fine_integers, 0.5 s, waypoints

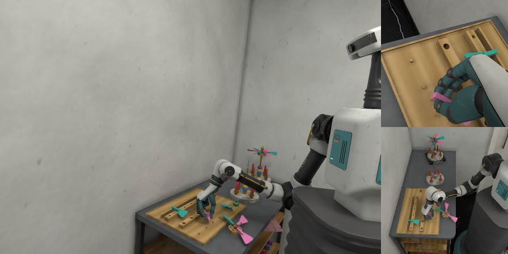R 421 -260 48, -25 18 -95, 97 12 -23, 6, tips 15 35 124, 24 56 125, 6 57 125, -10 41 57, -21 41 52. Base. Camera 476 674 545, 6 -99 -12, -99 -7 9
42147,-25996,4821,-19055,-20983,521,576,1507,3549,12426,2392,5585,12534,592,5665,12511,-959,4092,5708,-2139,4053,5196,0,0,0

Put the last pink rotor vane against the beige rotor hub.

40145,-25554,6980,-15463,-25096,523,0,1610,4600,12115,2274,5015,12338,563,5188,12303,-1056,4231,5580,-2133,4128,5138,8,6,6
